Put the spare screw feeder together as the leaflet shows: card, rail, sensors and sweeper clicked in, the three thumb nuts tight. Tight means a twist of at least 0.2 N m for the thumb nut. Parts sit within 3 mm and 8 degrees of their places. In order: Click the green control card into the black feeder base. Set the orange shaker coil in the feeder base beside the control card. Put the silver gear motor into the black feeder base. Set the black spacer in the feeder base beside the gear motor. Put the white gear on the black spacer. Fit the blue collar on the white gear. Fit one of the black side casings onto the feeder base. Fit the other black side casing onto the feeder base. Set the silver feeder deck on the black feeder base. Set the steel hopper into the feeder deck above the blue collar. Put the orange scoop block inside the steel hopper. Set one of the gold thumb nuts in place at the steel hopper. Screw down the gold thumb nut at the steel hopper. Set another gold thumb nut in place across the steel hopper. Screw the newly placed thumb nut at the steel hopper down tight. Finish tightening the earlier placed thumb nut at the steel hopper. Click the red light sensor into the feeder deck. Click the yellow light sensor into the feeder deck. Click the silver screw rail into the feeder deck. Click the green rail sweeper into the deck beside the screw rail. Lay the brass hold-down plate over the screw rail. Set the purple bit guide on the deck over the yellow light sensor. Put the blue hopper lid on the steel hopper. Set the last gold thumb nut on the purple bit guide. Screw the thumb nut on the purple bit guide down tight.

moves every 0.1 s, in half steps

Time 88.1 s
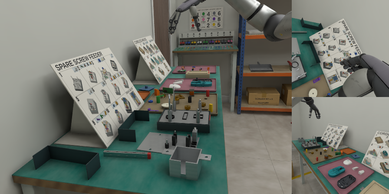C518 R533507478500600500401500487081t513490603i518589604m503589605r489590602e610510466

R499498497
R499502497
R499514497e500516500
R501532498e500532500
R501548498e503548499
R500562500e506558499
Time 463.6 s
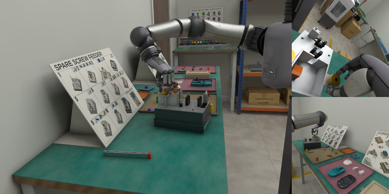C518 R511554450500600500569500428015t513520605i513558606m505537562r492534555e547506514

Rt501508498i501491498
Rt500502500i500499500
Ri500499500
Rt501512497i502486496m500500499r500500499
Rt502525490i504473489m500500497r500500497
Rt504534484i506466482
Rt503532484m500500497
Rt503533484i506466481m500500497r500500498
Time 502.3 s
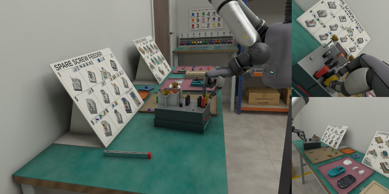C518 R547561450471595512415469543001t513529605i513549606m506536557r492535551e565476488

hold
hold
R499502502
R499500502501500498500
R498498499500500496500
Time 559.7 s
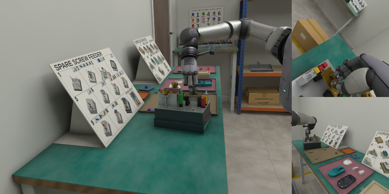C518 R535557452503600497478498402002t512532604i520548604m505544605r491536547e600512513

R497500501
R497500498
hold
R499500497
hold
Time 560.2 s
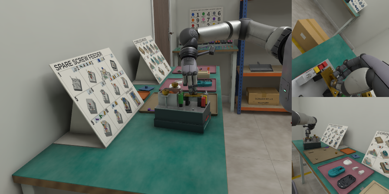C518 R535558452503600497478498402002t512532604i520548604m505544605r491536547e600512513

R501502498
R501504498
R501506498
hold
hold
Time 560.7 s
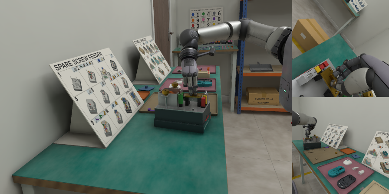C518 R535558452503600497478498402002t512532604i520548604m505544605r491536547e600512513

R499502497
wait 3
Rt500504499i500498500m500498499
Rt500501500i500500501m500499500
Rt500498500i500502500m500502500
Rt500497500i500503500m500503500
Rm500503500
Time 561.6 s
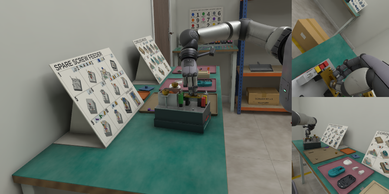C518 R535559452503600497478498402005t513530604i520550604m505546605r491536547e600512513

Ri500501500
R501500498t499497500i500498499
Ri500497499m500502500
R501490498500502500500t499497500
R500474500500504500500i500499500
R491456506499512497500t500499500
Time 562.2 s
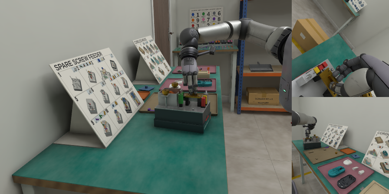C518 R535557452503600497477498403009t512527604i520548604m505549605r491536547e600512513

R478442519499524494500m500502500r500499501
R463444533500536493500i500502501m500503500r500499504
R451456545499542490500i500503501r500500505e497492498
R445470550499546490500i500503501r500500505
R444484552499548490500t500499501r501499504
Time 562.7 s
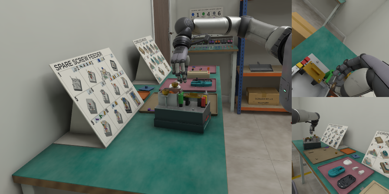C518 R527548459508599494453499412012t512527604i520551605m505552605r491535552e600509512

R445492550498550492500r501499503
R447496550498550492500r500499503
R449498548495550492500
R451500547495550492500r500500501
R452500546495548492500
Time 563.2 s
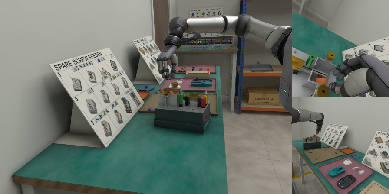C518 R516547470512599488425501434013t512526605i520551605m505552605r491534556e598508512

R453500544495548492500
R453500544495548492500
R453500544494550494500
R455504545494550494500
R455510545492550495500e489502498
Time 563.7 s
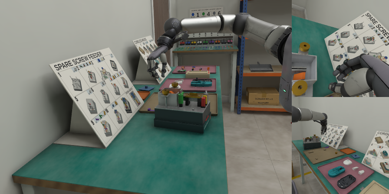C518 R507548479511597480407503463013t512526605i520551605m505552605r492534555e596506511

R456520543492550495500e487506499
R458532540492550495500
R462544538493548496500
R468554532492548497500
R473566528491548499500
